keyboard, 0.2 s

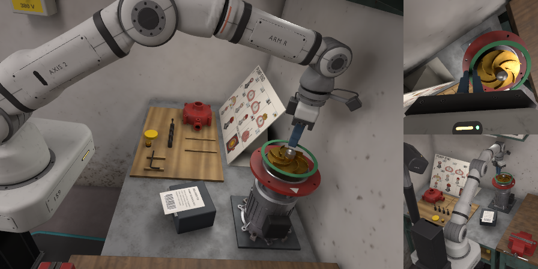R 284 363 518, 0 100 1, -41 0 -91, 7. Base. Camera 637, 6 58 81, 99 -11 0

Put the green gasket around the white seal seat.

> a1 f13 x7
